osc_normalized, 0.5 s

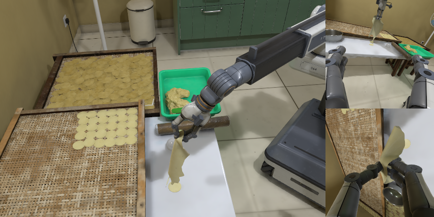R 821 -356 288, 38 -38 -84, -59 59 -54, 0, tips 0 -1 144, 12 11 146, -12 11 147. L 505 124 226, 48 -87 -7, -85 -49 18, 126, tips 0 75 145, 12 -74 147, -12 -74 147. Camera 1333 95 1010, -53 -53 -66, -67 74 -5

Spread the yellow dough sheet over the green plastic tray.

[0.004, 0.002, 0.285, -0.003, -0.004, 0.000, 1.00, 0.000, 0.000, 0.000, 0.000, 0.000, 0.000, 0.000, 0.000, 0.000, 0.000, 0.000, 0.000, 0.000, 0.000, 0.000, -1.00, 0.000, 0.000, 0.000, 0.000, 0.000, 0.000, 0.000, 0.000, 0.000]
